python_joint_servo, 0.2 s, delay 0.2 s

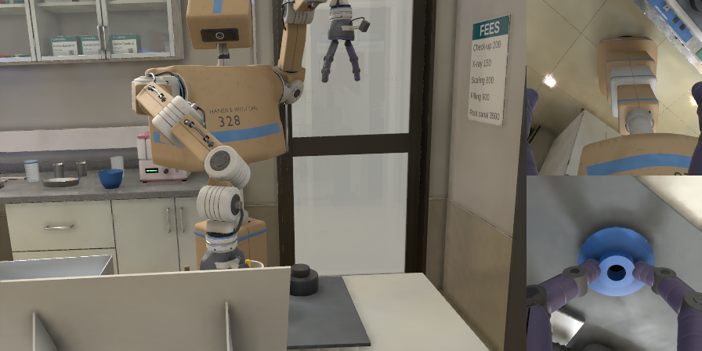R joints 83 23 -136 32 -54 35 -145, 493 -440 34, -1 0 -100, -21 -98 0, 24, tips 0 -19 146, 0 22 146. L joints 157 -14 -146 63 -56 87 -109, 392 95 494, 2 0 -100, 0 -100 0, 126, tips 0 75 146, 0 -74 147. Torso joints 608. Base. Camera 1151 -974 496, -70 69 -20, 71 70 -3
right.servo_j([1.457, 0.410, -2.366, 0.553, -0.944, 0.611, -2.533])
right.gripper.move(0.024)
right.move_thumb(0.000, -0.019, 0.146)
right.move_index(0.000, 0.022, 0.146)
left.servo_j([2.733, -0.251, -2.547, 1.102, -0.975, 1.514, -1.908])
left.gripper.move(0.126)
left.move_thumb(0.000, 0.075, 0.146)
left.move_index(0.000, -0.074, 0.147)
torso.move(0.608)
base.move(0.000, 0.000, 0.000)

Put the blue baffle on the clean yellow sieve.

right.servo_j([1.547, 0.465, -2.316, 0.676, -1.018, 0.545, -2.546])
right.gripper.move(0.009)
right.move_thumb(0.000, -0.006, 0.141)
right.move_index(0.000, 0.003, 0.140)
left.servo_j([2.733, -0.251, -2.547, 1.103, -0.976, 1.513, -1.908])
